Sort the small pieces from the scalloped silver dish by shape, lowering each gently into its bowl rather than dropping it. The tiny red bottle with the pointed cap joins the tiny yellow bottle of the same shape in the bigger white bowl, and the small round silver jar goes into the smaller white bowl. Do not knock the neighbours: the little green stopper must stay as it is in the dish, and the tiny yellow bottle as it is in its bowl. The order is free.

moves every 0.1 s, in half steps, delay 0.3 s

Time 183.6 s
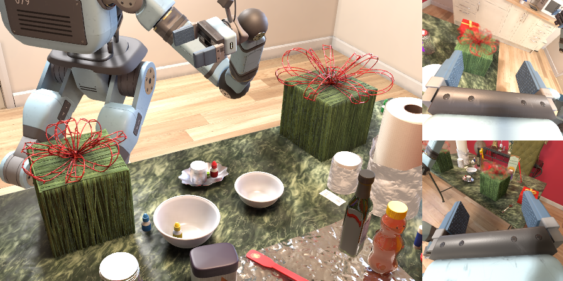C532 R312607552588507453456471415094e226662642 L485609518413517454452485586094e520674608

hold
L502510500503498497500
L502528499506494493500
L505548497511488488500
L507568496517482484500
L509580496517478482500
L509586496518476480500
L509586498520476478500
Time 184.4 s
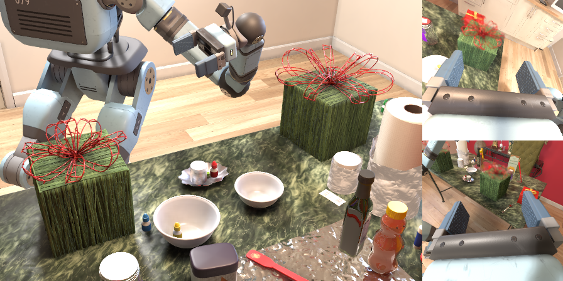C532 R312607552588507453457471415094e227662642 L486619517419528449443483580094e521675613

L511584499520476480466
L511584497518474480500
L511586497518474480500
L509586498518474480500
L511584499515474481500
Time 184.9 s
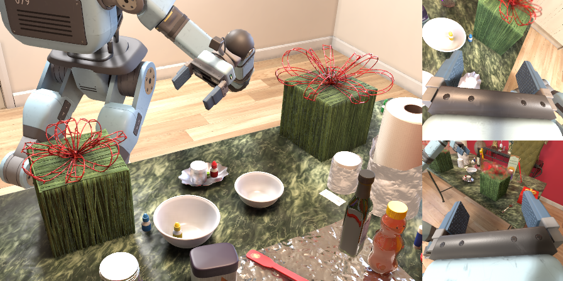C532 R312607552588507453457471415094e227662642 L489642516440551439423483561090e522676626

L511584499515474481500
L510584501515472481500
L511580499513472481500
L510578501513474481500
L508564500510478484500
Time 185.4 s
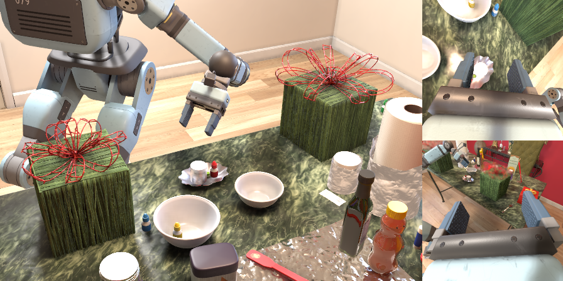C532 R312607552588507453456471415094e226662641 L492666516467569436408491537060e522676635

L506544500507486489500
L502522500503492495500
L500508500
hold
hold
